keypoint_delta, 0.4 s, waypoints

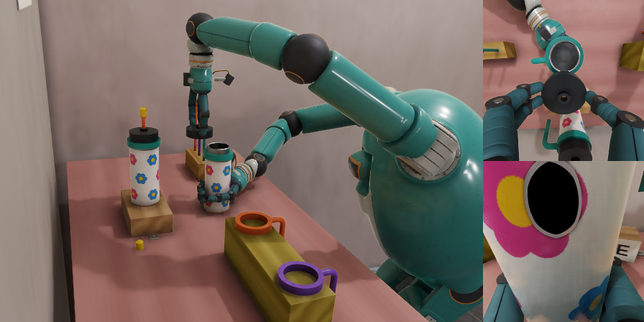R -65 479 1020, -57 10 -82, -82 1 57, 11, tips 0 -19 143, 12 10 144, -12 10 144. L -89 294 1041, 0 100 0, 27 0 -96, 60, tips 0 40 145, 12 -37 147, -12 -36 147. Base. Camera 527, 2 34 94, 100 -5 0

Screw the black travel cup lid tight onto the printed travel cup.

R501499500489500506508500493t500512496i500495499m500494499 L542514513496499514505499486t500481497i500515498m500515498 B500500500
